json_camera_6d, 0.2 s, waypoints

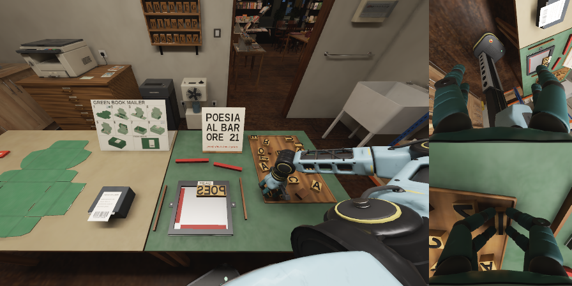R 253 224 658, 0 72 70, -99 9 -10, 15, tips 19 -15 131, 19 16 131, -19 16 130, -19 -15 131. L -474 280 149, 35 55 76, 28 -84 47, 112, tips 19 66 131, 19 -66 131, -19 -66 131, -19 66 131. Base. Camera 654, 0 -72 -70
{"right": {"position": [0.253, 0.224, 0.658], "rotation": [0.133, 0.691, -0.711, -0.991, 0.089, -0.098], "gripper": 0.015, "thumb": [0.019, -0.015, 0.131], "index": [0.019, 0.016, 0.131], "middle": [-0.019, 0.016, 0.130], "ring": [-0.019, -0.015, 0.131]}, "left": {"position": [-0.474, 0.280, 0.149], "rotation": [-0.893, -0.045, 0.448, 0.278, -0.837, 0.471], "gripper": 0.112, "thumb": [0.019, 0.066, 0.131], "index": [0.019, -0.066, 0.131], "middle": [-0.019, -0.066, 0.131], "ring": [-0.019, 0.066, 0.131]}, "base": [0.000, 0.000, 0.000]}

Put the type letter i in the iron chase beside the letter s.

{"right": {"position": [0.252, 0.207, 0.642], "rotation": [0.133, 0.691, -0.711, -0.991, 0.089, -0.099], "gripper": 0.000, "thumb": [0.019, -0.005, 0.127], "index": [0.019, 0.001, 0.125], "middle": [-0.019, 0.003, 0.125], "ring": [-0.019, -0.002, 0.125]}, "left": {"position": [-0.474, 0.280, 0.149], "rotation": [-0.893, -0.044, 0.449, 0.278, -0.837, 0.470], "gripper": 0.112, "thumb": [0.019, 0.066, 0.131], "index": [0.019, -0.066, 0.131], "middle": [-0.019, -0.066, 0.131], "ring": [-0.019, 0.066, 0.131]}, "base": [0.000, 0.000, 0.000]}
